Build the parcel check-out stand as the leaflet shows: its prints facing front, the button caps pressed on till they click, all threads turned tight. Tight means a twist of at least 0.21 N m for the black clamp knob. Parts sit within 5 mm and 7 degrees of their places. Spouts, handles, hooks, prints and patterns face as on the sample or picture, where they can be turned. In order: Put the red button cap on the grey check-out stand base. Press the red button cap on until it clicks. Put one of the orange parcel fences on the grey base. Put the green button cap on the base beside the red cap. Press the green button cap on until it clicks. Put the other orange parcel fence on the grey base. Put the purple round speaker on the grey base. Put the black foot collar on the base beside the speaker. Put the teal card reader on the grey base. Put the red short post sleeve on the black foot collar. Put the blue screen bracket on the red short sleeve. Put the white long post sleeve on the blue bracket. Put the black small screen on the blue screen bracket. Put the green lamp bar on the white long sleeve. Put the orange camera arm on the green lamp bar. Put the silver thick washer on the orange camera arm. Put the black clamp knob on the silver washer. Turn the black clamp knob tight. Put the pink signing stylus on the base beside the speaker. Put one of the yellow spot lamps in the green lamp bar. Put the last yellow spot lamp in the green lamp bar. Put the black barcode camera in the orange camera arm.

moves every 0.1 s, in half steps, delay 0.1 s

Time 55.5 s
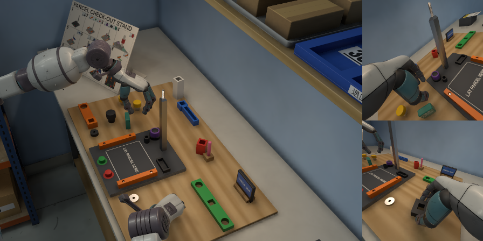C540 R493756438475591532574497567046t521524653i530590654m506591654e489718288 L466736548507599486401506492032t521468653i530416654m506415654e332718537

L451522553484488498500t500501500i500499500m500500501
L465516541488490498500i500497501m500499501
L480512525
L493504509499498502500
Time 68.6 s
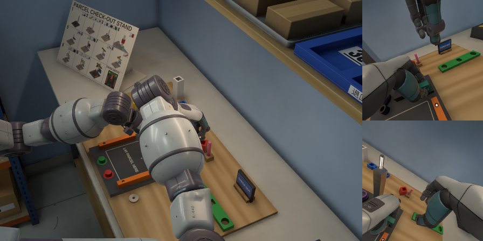C540 R511714482500600500590500544049t521524653i530592655m506593654e516687362 L495748495516596479409506458012t521460653i529427654m505428655e360748513

L500500500
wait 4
Lt501487496i500508497m501505498
Lt501500500i500501500m500501500
Lt500501500i500499500m500499500
hold
Lt500500499i500499500m500499500
Li500499500m500499500
Lt500504500i500495500m500495500
Lt500507500i500490499m500489499
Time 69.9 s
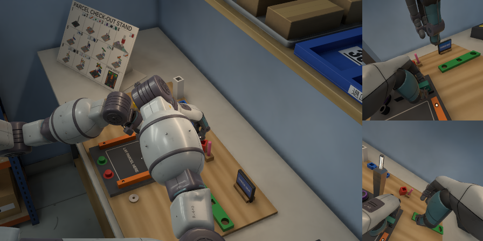C540 R511714482500600500590500544049t521524653i530592655m506593654e516687362 L495748495516596479409506458017t521463653i529425655m505426655e360748513

Li500493499m500491499
Lt500502500i501496500m501495500
Lt500499500
hold
R503504505502496501500 L500486500
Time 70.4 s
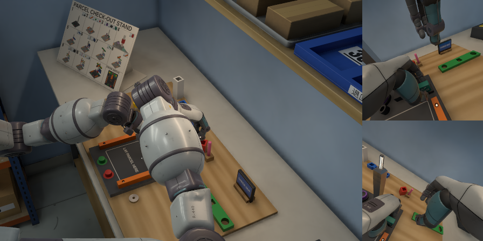C540 R511714482500600500590500544049t521524653i530592655m506593654e516687362 L495748495516596479409506458031t521468653i530417654m506417655e360748513

R507510513503490502500 L499460502t500499500
R516518525509484505500 L494434501502500501500t500503500i500496500m500496500
R524526540513476506500 L483418499505498504500t500504500
R529534551517472508500 L466412498506498505500i500496500m500496500
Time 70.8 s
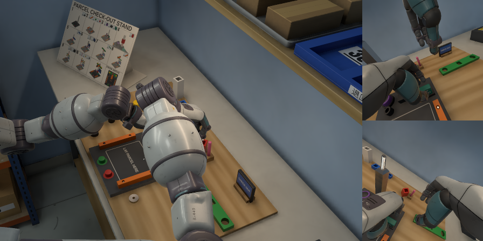C540 R513716485498600502586500550049t521524653i530592655m506593654e516688361 L494740495516596479409506458031t521467653i530416654m506416655e363746515

R534538557517470511500 L444412499509498505500
R534544560517470511500e490530500 L429416502508500503500
R535544561518470512500e491526505 L421418509505500504500
R535544559517470514500 L420424521
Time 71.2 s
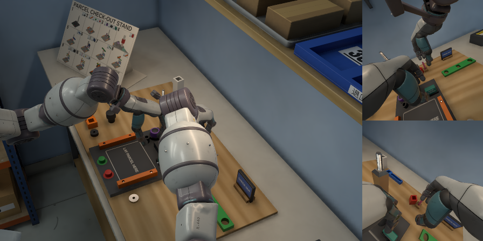C540 R519724498489599511573500568049t521523653i530592655m506593654e514694360 L483722495514598485410507457038t521471653i530413655m506412655e364739522

R536544554517470514500 L423430536
R535542549514470514500 L441452561500500503500
R533540539513470516500 L469484588
R529536531513472516500 L499516601500500503500
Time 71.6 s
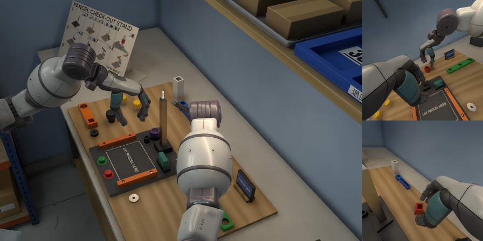C540 R526733509476595517556499583049t521523653i530593655m506593654e511699365 L468707503513598486410506457039t521471653i530413655m506412655e356731530

R529532525512474514500 L523538600502500501500
R523526519510476513500 L539550592
R517518514508482509500 L544556589503500500500
R509510507503490505500 L547558586504498501500
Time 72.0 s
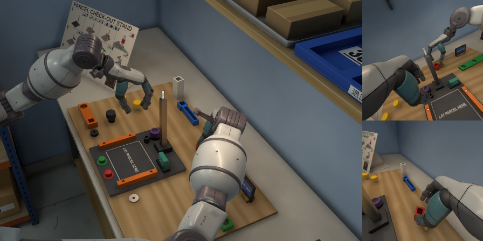C540 R531740515462591518538498592049t521523653i530593655m506593654e508703373 L471713524512598487410505457039t521471653i530413655m506412655e349729531

L549558583504498501500
L552560579504498501500
R501502498 L554562576506498499500
L559560577509498502500
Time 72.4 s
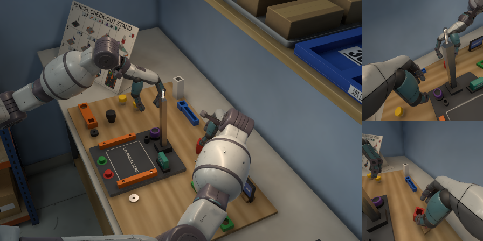C540 R532741516459589518534497594049t521523653i530593655m506593654e507703376 L481726542510599488410504457039t521471653i530413655m506412655e352730531

L560558579510498503500
L566550575513498503500
L574542571516496505500
L580534566516496505500
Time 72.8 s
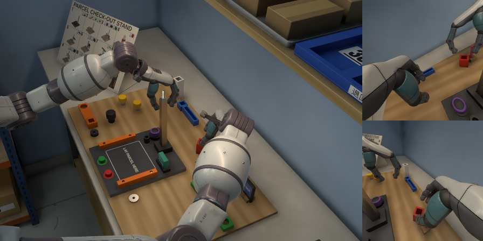C540 R532741516459589518534497594049t521523653i530593655m506593654e507704376 L494738559508600494410504456039t521471653i530413655m506412655e363730531

R501500498502500501500 L582532560513498503500
L573530550
R500500500 L554522538
L534512522
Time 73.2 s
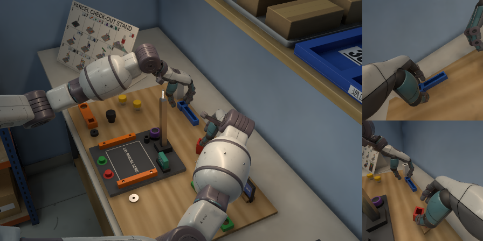C540 R532741516458589518534497594049t521523653i530593655m506593654e506704376 L510745573504600502411504455039t521471653i530413655m506412655e380727530

L517504508
hold
hold
hold
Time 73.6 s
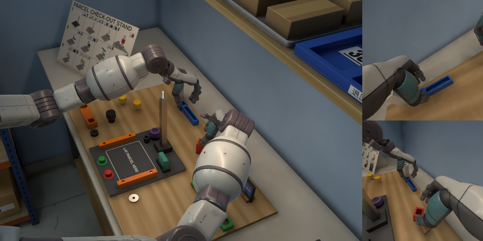C540 R532741516458589518534497594049t521523653i530593655m506593654e506704376 L514746576505600502411505455039t521471653i530413655m506412655e384726530

R493522502
R489542504t500502500i500498500m500498500
R486550504t500501500i500499500m500499500e490518500
R489540504t500508499i500495499m500498499
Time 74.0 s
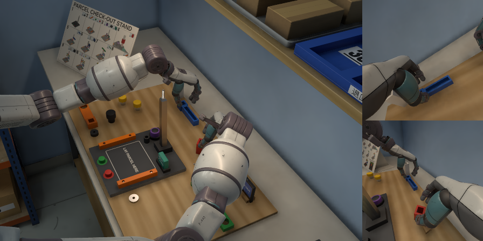C540 R531745516458589518534497594048t521524653i530592655m506592654e505706376 L514746576505600503411506455039t521471653i530413655m506412655e384726529

R493524502t500501500i500499500m500499500
Rt500502500i500498500m500499500
Rt501510498i500493499m500496499
Rt500501500i500498500m500498500
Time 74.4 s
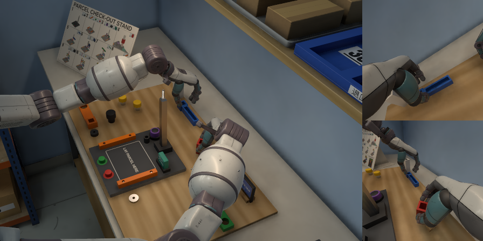C540 R529751517458589518534497594042t521527653i530590654m506591654e504708376 L514746576505600503411506455039t521471653i530413655m506412655e384726529

Rt500502500i500496500m500496500
Rt499495501i500502501m500497501
Rm500496501
Ri500502500m500496500
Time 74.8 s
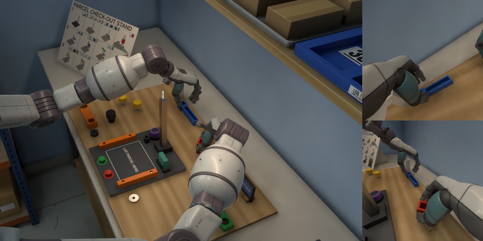C540 R529751517458589518534497594035t522530653i530586654m506586654e504708376 L514746576505600503411506455039t521471653i530413655m506412655e384726529

Rm500495500
Rm500494500
Rm500495500
Rm500495500
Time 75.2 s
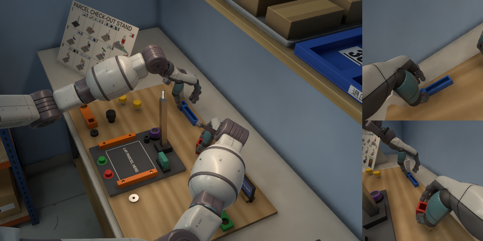C540 R529751517458589518534497594036t521528653i530587654m506581655e504708376 L514746576505600503411506455039t521471653i530413655m506412655e384726529

Rt501507499i500496499m500498499
Rt502517497i500490498m500496498
Rt502526494i500485497m500494497
Rt501523494i500487497m500491496
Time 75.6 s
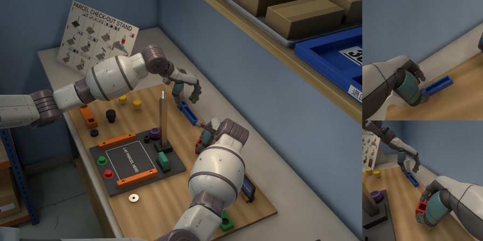C540 R529751517458589518534497594031t522531653i530584654m506580655e504708376 L514746576505600503411506455039t521471653i530413655m506412655e384726529

Rt501523494i500487497m501488496
Ri499486497
hold
Rt501524493
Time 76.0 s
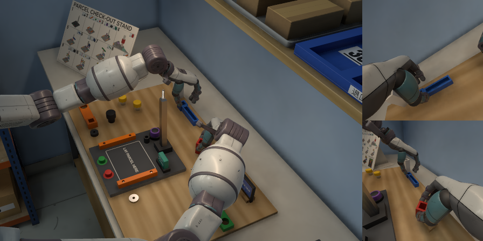C540 R529751517458589518534497594028t522532653i530582654m506579655e504708376 L514746576505600503411506455039t521471653i530413655m506412655e384726529

R499496502
R497476500500502500500
R496450499500506500500
R491420495500514500500
